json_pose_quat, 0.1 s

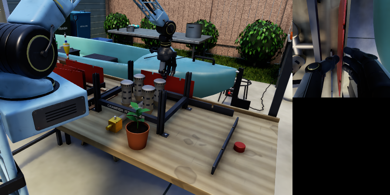R 846 143 141, 15 3 -99, 96 24 15, 9, tips 0 -17 176, 30 15 178, 0 14 178, -30 15 178. Base. Camera -96 -614 544, 65 63 -42, 71 -71 3
{"arm": {"position": [0.846, 0.143, 0.141], "rotation": [0.050, 0.616, 0.784, 0.059], "gripper": 0.009, "thumb": [0.000, -0.017, 0.176], "index": [0.030, 0.015, 0.178], "middle": [0.000, 0.014, 0.178], "ring": [-0.030, 0.015, 0.178]}, "base": [0.000, 0.000, 0.000]}

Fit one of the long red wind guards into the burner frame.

{"arm": {"position": [0.846, 0.143, 0.136], "gripper": 0.001, "thumb": [0.000, -0.014, 0.176], "index": [0.030, 0.010, 0.178], "middle": [0.000, 0.010, 0.178], "ring": [-0.030, 0.011, 0.178]}}
